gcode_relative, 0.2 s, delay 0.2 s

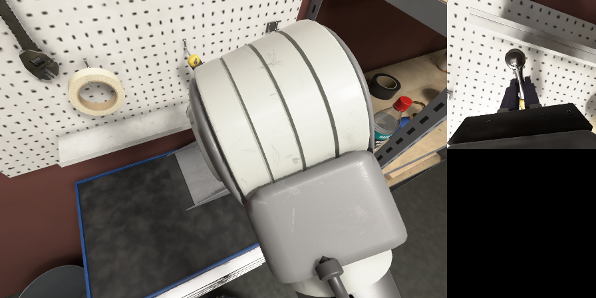R 573 406 1318, 70 68 -22, -69 57 -44, 15. Camera 116 238 1766, 54 16 -83, 35 -93 5

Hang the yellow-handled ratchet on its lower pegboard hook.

G91 G1 X-4.6 Y13.7 Z-5.2 A5.4 B4.1 C-0.2 S0.0
